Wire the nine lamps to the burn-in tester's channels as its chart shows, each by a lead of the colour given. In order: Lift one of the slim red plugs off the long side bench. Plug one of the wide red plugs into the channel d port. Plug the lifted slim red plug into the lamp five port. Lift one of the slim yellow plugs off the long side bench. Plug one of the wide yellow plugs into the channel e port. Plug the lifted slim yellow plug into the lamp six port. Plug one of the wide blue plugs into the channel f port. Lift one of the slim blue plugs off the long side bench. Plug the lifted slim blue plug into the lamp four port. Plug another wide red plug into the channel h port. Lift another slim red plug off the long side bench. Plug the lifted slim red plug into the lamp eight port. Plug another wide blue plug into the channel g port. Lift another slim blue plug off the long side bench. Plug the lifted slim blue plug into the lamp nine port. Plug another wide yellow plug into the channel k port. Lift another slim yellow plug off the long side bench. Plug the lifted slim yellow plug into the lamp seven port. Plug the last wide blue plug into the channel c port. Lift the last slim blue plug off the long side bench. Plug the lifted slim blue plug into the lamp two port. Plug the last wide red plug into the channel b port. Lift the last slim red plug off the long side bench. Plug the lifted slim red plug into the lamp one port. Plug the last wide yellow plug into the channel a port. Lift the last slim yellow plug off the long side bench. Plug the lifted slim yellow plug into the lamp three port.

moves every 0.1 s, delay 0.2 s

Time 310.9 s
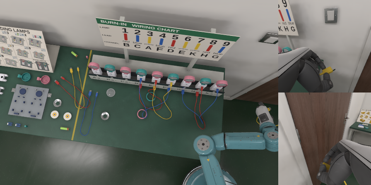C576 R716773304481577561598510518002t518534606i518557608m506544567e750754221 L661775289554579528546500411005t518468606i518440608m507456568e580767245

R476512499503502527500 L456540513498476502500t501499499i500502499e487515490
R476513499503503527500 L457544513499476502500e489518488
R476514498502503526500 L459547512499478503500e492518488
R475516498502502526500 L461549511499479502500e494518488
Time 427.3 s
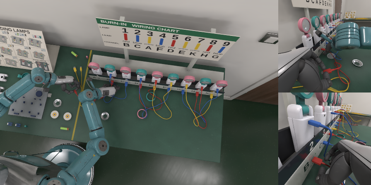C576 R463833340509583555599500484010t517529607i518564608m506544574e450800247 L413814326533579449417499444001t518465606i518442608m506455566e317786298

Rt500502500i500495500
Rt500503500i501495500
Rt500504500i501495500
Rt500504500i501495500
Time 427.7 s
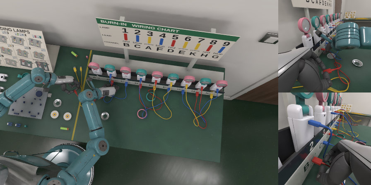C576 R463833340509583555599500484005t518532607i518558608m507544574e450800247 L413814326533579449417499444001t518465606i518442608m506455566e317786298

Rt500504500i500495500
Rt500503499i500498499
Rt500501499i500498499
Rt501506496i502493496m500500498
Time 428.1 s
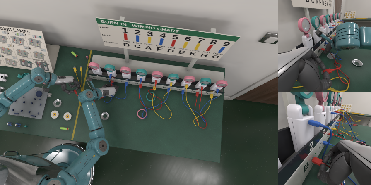C576 R463833340509583555599500484000t518536607i519553609m507544574e450800247 L413814326533579449417499444001t518465606i518442608m506455566e317786298

Rt501510494i502489494m500500497
Rt501507496i501492495m500500497
Rt500509496i500491495m500500497
Rt500509495i501491494m500500497
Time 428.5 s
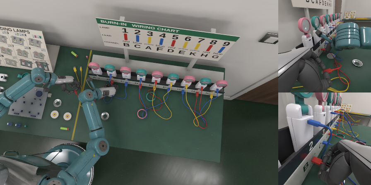C576 R464833340509583555599500484000t518537606i520551607m507544571e450800247 L413814326533579449417499444001t518465606i518442608m506455566e317786298

R500499501t500508496i501492495m500500497
R500499502t500509495i500491494m500500497
R500499503t501511494i502489493m500500497
R501499504t501512494i502488493m500500497
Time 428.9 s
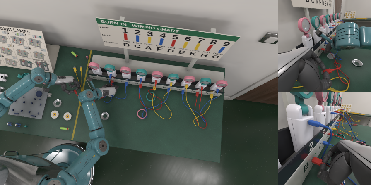C576 R464833340509583555599500484000t518537606i520551607m507544568e450800247 L413814326533579449417499444001t518465606i518442608m506455566e317786298

R500499505t501513493i502487492m500500497
hold
Rm500501498
hold
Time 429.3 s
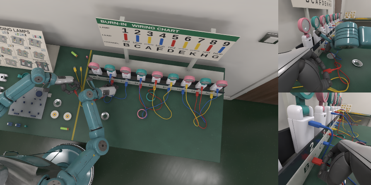C576 R464833341509583555599500484000t518537606i519551607m507544564e449800247 L413814326533579449417499444001t518465606i518442608m506455566e317786298

hold
R500500502
R500500501i503488492
Rt501507496i501495496m500500502
Rt500497500i499508499m500499507
Rt500491499i498517500m500499506
Rt500488502i498517501m500499508
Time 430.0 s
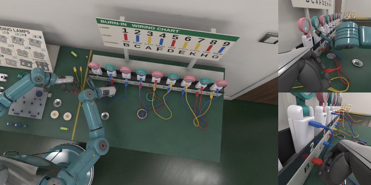C576 R464833341509583555599500484000t518537606i519552607m507545564e450800247 L413814326533579449417499444001t518465606i518442608m506455566e317786298

Rt499488502i498513501
Rm500500504
Rt500498500
hold
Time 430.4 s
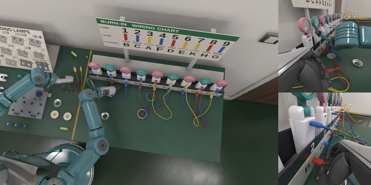C576 R464833341509583555599500484017t517525607i517570607m507543573e450799247 L413814326533579449417499444001t518465606i518442608m506455566e317786298

Rt500501500i500500501
Rt500501500i500499501
hold
Ri500499500
Ri500499500
R499500499i500499500
R499499499t500502500i500497500
R499499499t501504500i501495500
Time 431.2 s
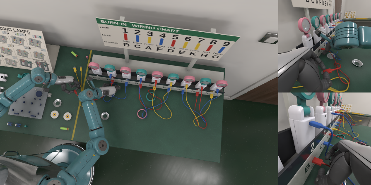C576 R464833341509583555599500484017t517525607i517570608m507544574e449799247 L413814326533579449417499444001t518465606i518442608m506455566e317786298

Ri501495500
R500500500t500503500i500495500
Rt500502500i501495500
Rt500502500i501495500
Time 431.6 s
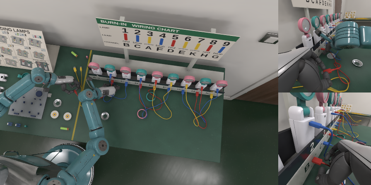C576 R463832341509583555599500484011t518528607i518565608m507544574e450800247 L413814326533579449417499444001t518465606i518442608m506455566e317786298

Rt500503500i501495500
Rt500503500i500495500
Rt500504500i500495500
Ri500495500
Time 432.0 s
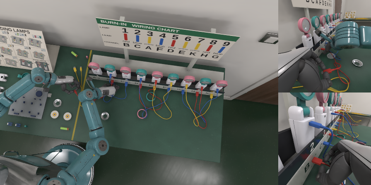C576 R463832341509583555599500484005t518531607i519559608m507544574e450800247 L413814326533579449417499444001t518465606i518442608m506455566e317786298

Rt500504500i501495500
Ri500497499
Rt500504499i500500499
Rt500504497i501495497m500500499
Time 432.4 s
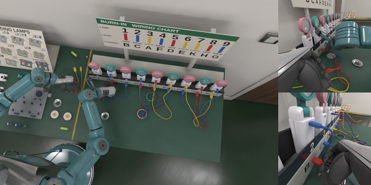C576 R463832341509583555599500484000t518535607i519553608m507544574e450800247 L413814326533579449417499444001t518465606i518442608m506455566e317786298

Rt501508495i502490495m500500497
Rt501505496i502492496
Rm500500497
R500500501m500500497
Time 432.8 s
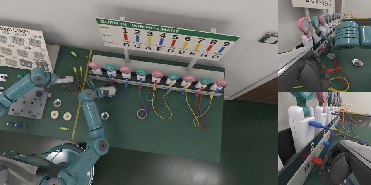C576 R463833341509583555599500484000t518537606i519552608m507544572e450800247 L413814326533579449417499444001t518465606i518442608m506455566e317786298

R500500502t500507497i500492496m500500497
R500500503t500509496i500491495m500500497
R500500504500499500500t500510495i500490494m500500497
R500500504t501511494i502489493m500500497
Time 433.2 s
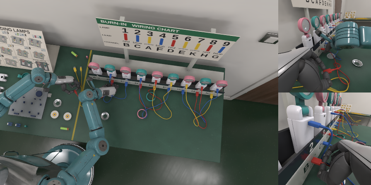C576 R464833341509583555599500484000t518537606i520551607m507544568e450800247 L413814326533579449417499444001t518465606i518442608m506455566e317786298

R500500505t502513493i503488492m500500497
Rm500500497
R499500505m500501498
hold
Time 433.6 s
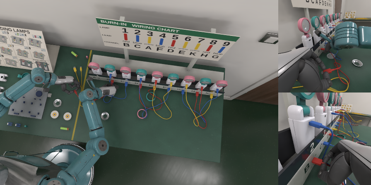C576 R464833341509583555599500484000t517537605i519551607m507544565e449799248 L413814326533579449417499444001t518465606i518442608m506455566e317786298

R499499505
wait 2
R500500503
R500500502t502512494
R500500501t501507497i501495496m500500502
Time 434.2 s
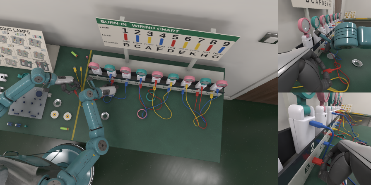C576 R464833341509583555599500484000t517537605i519551607m507545563e449799248 L413814326533579449417499444001t518465606i518442608m506455566e317786298

Rt500496500i499508500m500500504
Rt500489502i498517501m499499509
Rt500488502i498517501
R500500501t500489503i498514501
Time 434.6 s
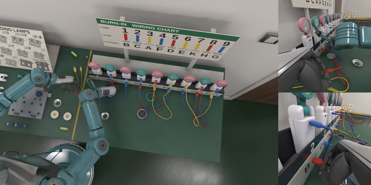C576 R464833341508583555599500484000t517537605i519553607m507545565e450800247 L413814326533579449417499444001t518465606i518442608m506455566e317786298

Rt500494500i499509500m500500503
Rt500499500
Rt500501499
Ri499500500
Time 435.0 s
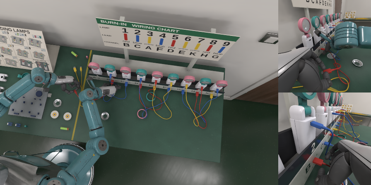C576 R464833342508583555599500484019t517524607i517572607m506544573e449799248 L413814326533579449417499444001t518465606i518442608m506455566e317786298

Ri500499500
Ri500498500
Ri500498500
Ri500498501
Ri500498501
R500499499i500498501 L500500500500501500500
R500496497 L500500500501502500500
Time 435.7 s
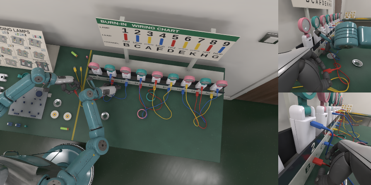C576 R464833341508583555599500484017t517525606i517571607m506544574e449799248 L413814326533579449417499444001t518465606i518442608m506455566e317786298

R499489493i500499500 L500500500501502500500
R497483488501499500500t500502500i500496500 L500500500501502500500
R489477483501496500500t501504500i501495499
R480474480502492500500e515502485
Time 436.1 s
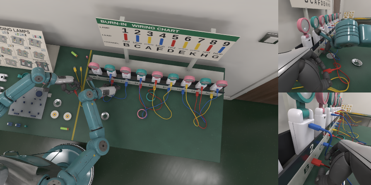C576 R464830339508583555599500485016t517525606i517569608m506544574e452800245 L412814326532580449416500446001t518465606i518442608m506455566e318786298

R469474479504487501500t500501500e515503482
R460476479505482501500i500499500e513504480
R455476479505480501500i500499500e510504482
R453476479506479502500t500502499i500496499m500500499e508503485
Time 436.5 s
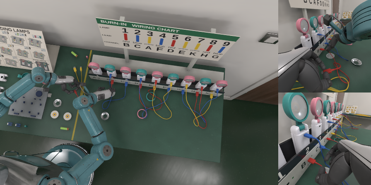C576 R453819331500580560600501499011t518529606i518564607m506544574e457801238 L413814326532580449415500447001t518465606i518442608m506455566e318786298

R452477480506478502500t500501500i500499500m500500501e507503487
R453478480506479501500t500503499i500498499m500500499e505502491
R457483484505481501500t500500501i500502501m500500501e502502494
R462490489504484501500e500502496
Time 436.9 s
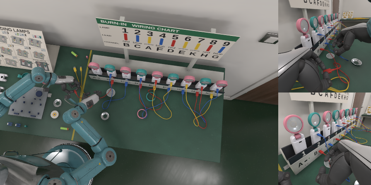C576 R432808322479575563595501530008t517530606i518562607m506543574e460803232 L413814326532580449415500447001t518465606i518442608m506455566e318786298

R472501497503489501500
R483509503501494501500
R491511506
R496508505
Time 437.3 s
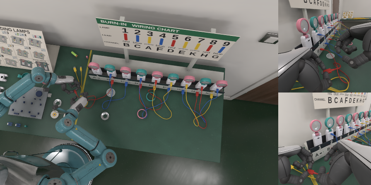C576 R418806319466571562588500548009t517530607i518564608m506543574e459804231 L412814326532580449415500447001t518465606i518442608m506455566e318785298

R499504502
hold
hold
R499503503
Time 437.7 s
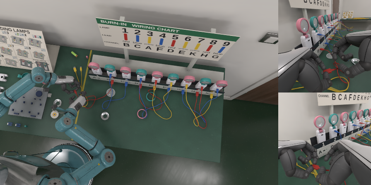C576 R416809320465571561587500549009t517530607i518564608m506543574e458805231 L413814326532580449415500447001t518465606i518442608m506455566e318785298

R497506505500500501500
R496509507499500501500
R495510508499500501500
R495509509
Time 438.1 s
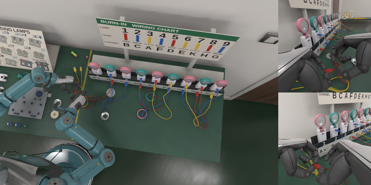C576 R415811322465571561587502549009t517530607i518564608m506543574e457806232 L413814326532580449415500447001t518465606i518442608m506455566e318785298

R495508507
R497506505
R498504503
hold
